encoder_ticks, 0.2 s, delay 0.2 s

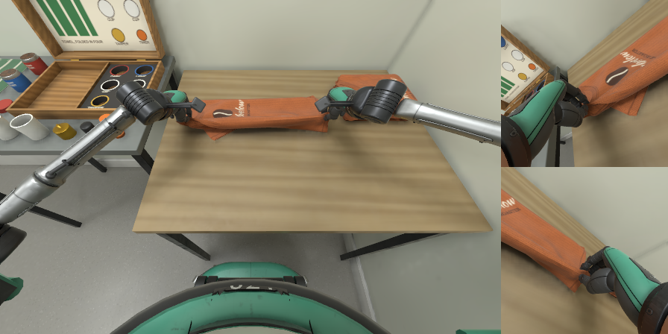R joints 75 64 -84 113 -149 54 -113, 565 -231 64, 20 -1 -98, 98 1 20, 0, tips 17 47 122, 22 60 126, 3 53 125, -12 50 122, -27 52 109. L joints 38 46 -40 112 22 -69 48, 562 196 55, 17 0 -99, -99 -1 -17, 0, tips 16 -53 118, 21 -63 126, 3 -53 123, -12 -53 122, -27 -55 109. Torso joints 234. Base. Head 0 50. Camera 134 0 470, 53 0 -85, 0 -100 0
2907,2781,1090,3334,351,2661,766,0,17,47,122,22,60,126,3,53,125,-12,50,122,-27,52,109,2481,2573,1594,3324,2294,1260,2589,0,16,-53,118,21,-63,126,3,-53,123,-12,-53,122,-27,-55,109,234,0,0,2048,2049,2618

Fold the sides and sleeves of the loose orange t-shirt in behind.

2892,2803,1088,3371,328,2667,788,0,22,81,99,19,31,113,4,44,119,-12,50,122,-27,52,109,2456,2590,1598,3355,2285,1257,2605,0,20,-77,101,20,-35,114,4,-45,119,-12,-53,122,-27,-55,109,234,0,0,2048,2049,2618
